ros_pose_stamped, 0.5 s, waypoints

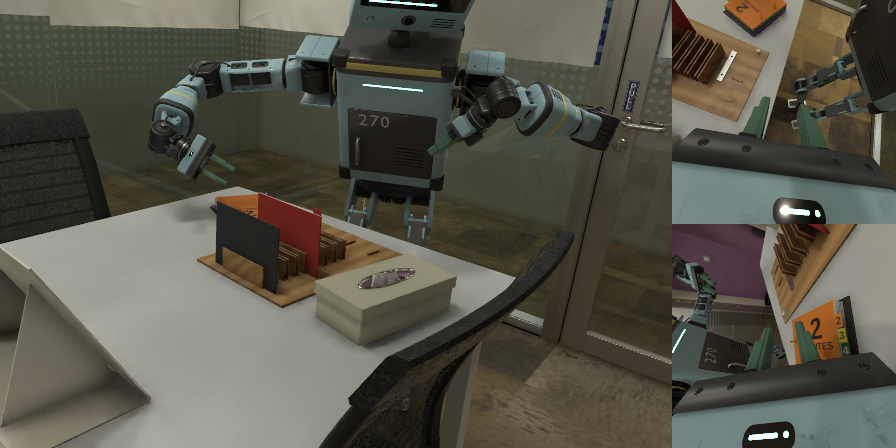R 423 -385 140, 2 92 -39, 43 -36 -83, 31. L 349 155 262, -23 -67 -71, -94 33 -1, 39. Base. Camera 1844 225 576, -92 -20 -34, -23 97 7
right_pose: {position: {x: 0.4231, y: -0.3847, z: 0.1395}, orientation: {x: -0.814, y: -0.180, z: -0.131, w: 0.537}}
right_gripper: {position: 0.0309}
left_pose: {position: {x: 0.3491, y: 0.1551, z: 0.2619}, orientation: {x: 0.535, y: -0.755, z: 0.222, w: 0.309}}
left_gripper: {position: 0.0388}
base: {forward: 0.0000, left: 0.0000, turn_left: 0.000}

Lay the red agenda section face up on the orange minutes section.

right_pose: {position: {x: 0.5191, y: -0.2823, z: 0.1842}, orientation: {x: -0.838, y: -0.360, z: -0.239, w: 0.334}}
right_gripper: {position: 0.0279}
left_pose: {position: {x: 0.3490, y: 0.1550, z: 0.2621}, orientation: {x: 0.535, y: -0.754, z: 0.223, w: 0.309}}
base: {forward: 0.0000, left: -0.0002, turn_left: 0.000}
